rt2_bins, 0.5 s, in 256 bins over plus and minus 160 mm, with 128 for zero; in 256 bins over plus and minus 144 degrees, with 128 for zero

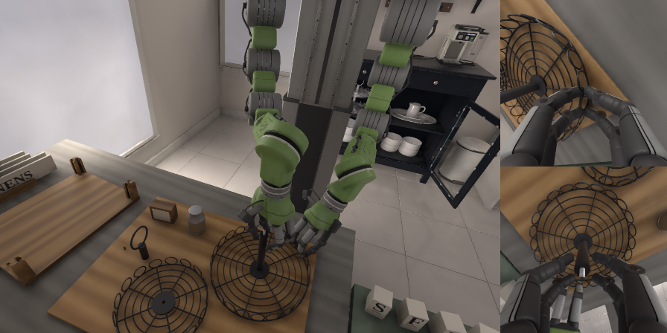R 555 11 125, 0 0 -100, -45 -89 0, 27, tips 18 -21 146, 18 21 147, -18 20 147, -18 -21 146. L 479 91 33, 30 -29 -91, -66 62 -42, 0, tips 18 7 145, 18 -6 146, -18 -6 146, -18 8 146. Base. Camera 946 89 614, -77 -26 -59, -36 93 6

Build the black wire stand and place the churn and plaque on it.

0 128 128 128 128 128 130 219 128 132 128 128 123 127 128 124 128 128 131 128 128 128 128 128 128 128 255 128 128 128 128 128 128 128 128 128 128 128 128 128 128 128
